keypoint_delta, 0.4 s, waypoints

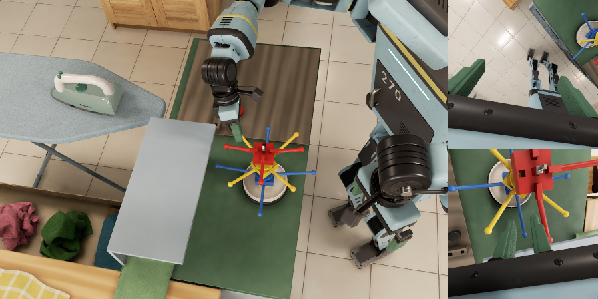R -64 1078 664, 17 93 -33, -3 -34 -94, 22. L 201 804 301, 0 100 0, -37 0 93, 110. Base. Camera 1323, -8 87 49, 100 10 0

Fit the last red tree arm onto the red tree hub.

R478537614504502534499518539 L500500501499500499499499499 B500500500
